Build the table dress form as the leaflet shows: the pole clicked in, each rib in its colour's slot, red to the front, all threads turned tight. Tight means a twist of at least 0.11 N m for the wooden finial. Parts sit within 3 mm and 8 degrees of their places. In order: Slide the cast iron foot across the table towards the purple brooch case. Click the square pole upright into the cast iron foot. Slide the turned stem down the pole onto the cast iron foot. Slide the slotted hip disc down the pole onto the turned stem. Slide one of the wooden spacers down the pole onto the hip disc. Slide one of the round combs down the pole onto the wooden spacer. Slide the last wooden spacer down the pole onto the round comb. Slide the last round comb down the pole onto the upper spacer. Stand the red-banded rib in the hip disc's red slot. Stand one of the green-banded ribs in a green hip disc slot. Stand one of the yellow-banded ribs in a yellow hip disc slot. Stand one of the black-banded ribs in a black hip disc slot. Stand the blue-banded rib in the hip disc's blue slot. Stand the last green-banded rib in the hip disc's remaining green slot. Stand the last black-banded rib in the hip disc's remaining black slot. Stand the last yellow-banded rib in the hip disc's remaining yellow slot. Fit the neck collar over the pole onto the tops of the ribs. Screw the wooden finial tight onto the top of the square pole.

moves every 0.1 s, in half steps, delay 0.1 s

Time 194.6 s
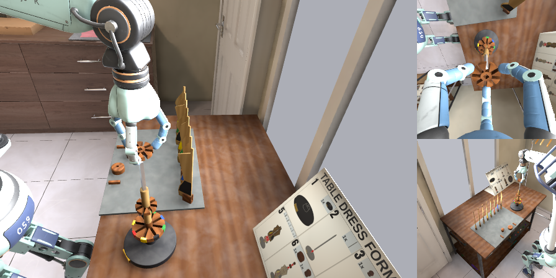C537 R468585353500600500587500451050t500466646i528516646m471516646e383518367

R498510502498502500500
R498518502
R500520502498500502500
R500518502
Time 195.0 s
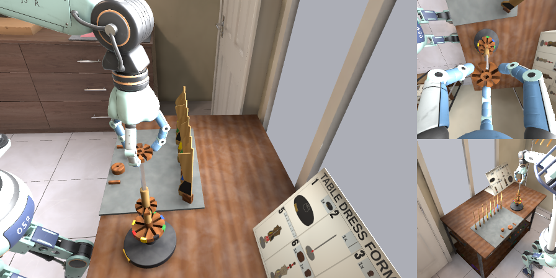C537 R468587353500600499587500450050t500466646i528516646m471516646e383518368

R500518500
R500518500
R500518500
R500516500
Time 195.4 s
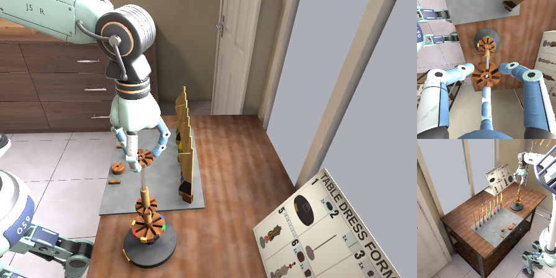C537 R468591353499600498587500451050t500466646i528516646m471516646e383518368

R500512500
hold
hold
R500540502i496498499m504496499
